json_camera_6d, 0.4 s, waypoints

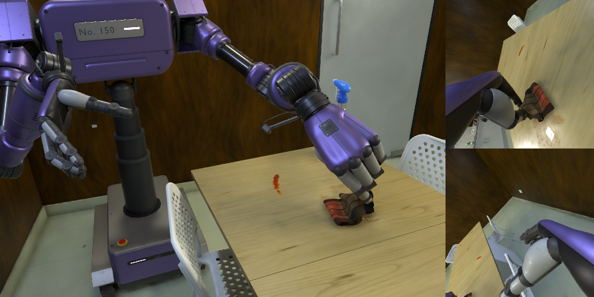R -319 -33 869, 89 43 -14, -42 69 -59, 168, tips 26 -19 216, 37 182 218, 7 183 219, -22 184 213, -49 181 180. L 366 116 856, 61 72 34, -5 -39 92, 0, tips 26 -68 216, 28 -98 218, 11 -79 109, -18 -75 98, -39 -73 89. Camera 1272, -6 -92 -40
{"right": {"position": [-0.319, -0.033, 0.869], "rotation": [0.163, -0.585, -0.794, -0.424, 0.685, -0.592], "gripper": 0.168, "thumb": [0.026, -0.019, 0.216], "index": [0.037, 0.182, 0.218], "middle": [0.007, 0.183, 0.219], "ring": [-0.022, 0.184, 0.213], "little": [-0.049, 0.181, 0.180]}, "left": {"position": [0.366, 0.116, 0.856], "rotation": [-0.791, 0.579, 0.196, -0.055, -0.387, 0.921], "gripper": 0.000, "thumb": [0.026, -0.068, 0.216], "index": [0.028, -0.098, 0.218], "middle": [0.011, -0.079, 0.109], "ring": [-0.018, -0.075, 0.098], "little": [-0.039, -0.073, 0.089]}}

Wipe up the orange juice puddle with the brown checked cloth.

{"right": {"position": [-0.319, -0.033, 0.869], "rotation": [0.162, -0.586, -0.794, -0.424, 0.685, -0.592], "gripper": 0.168, "thumb": [0.026, -0.018, 0.216], "index": [0.037, 0.182, 0.218], "middle": [0.007, 0.183, 0.219], "ring": [-0.022, 0.184, 0.213], "little": [-0.049, 0.181, 0.180]}, "left": {"position": [0.388, 0.143, 0.867], "rotation": [-0.787, 0.586, 0.194, -0.049, -0.373, 0.926], "gripper": 0.000, "thumb": [0.029, -0.097, 0.205], "index": [0.033, -0.069, 0.206], "middle": [0.012, -0.078, 0.110], "ring": [-0.018, -0.076, 0.098], "little": [-0.038, -0.073, 0.089]}}
